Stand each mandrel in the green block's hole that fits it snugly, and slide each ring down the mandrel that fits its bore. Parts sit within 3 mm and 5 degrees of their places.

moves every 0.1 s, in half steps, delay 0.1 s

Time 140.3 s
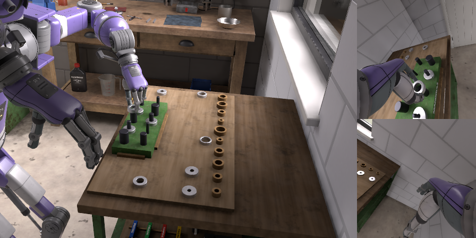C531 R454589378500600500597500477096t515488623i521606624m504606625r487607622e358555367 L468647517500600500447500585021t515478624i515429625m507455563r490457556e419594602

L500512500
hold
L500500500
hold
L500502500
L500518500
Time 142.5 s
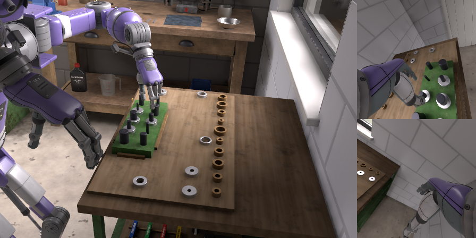C531 R454589378500600500597500477096t515488623i521606624m504606625r487607622e358555367 L485638512500600500452500588033t515486624i515420625m507457574r490460565e435593593

L595520473500508500500
L595528473501506498500m500500501
L593534472499506497500
L590540474499506497500e554516436
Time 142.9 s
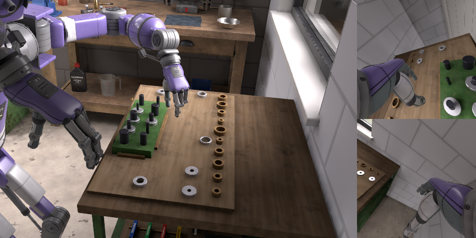C531 R454589378500600500597500477096t515488623i521606624m504606625r487607622e358555367 L503642506499600500456499590033t515486624i515420625m507457574r490460566e446595584

L587544475501506498500e549516431
L579544477501506498500e542522432
L568546480499506497500e536524435
L545536488
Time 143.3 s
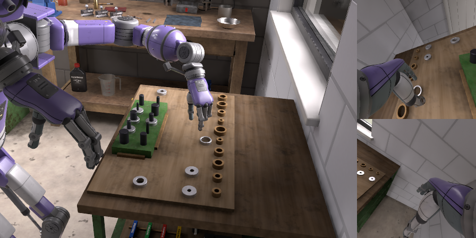C531 R454590378500600500597500477096t515488623i521606624m504606625r487607622e358555367 L524652500499600500462500592033t515486624i515420625m507457574r490460566e459601565

L525524496501502498500
L512512500
L503504499
hold
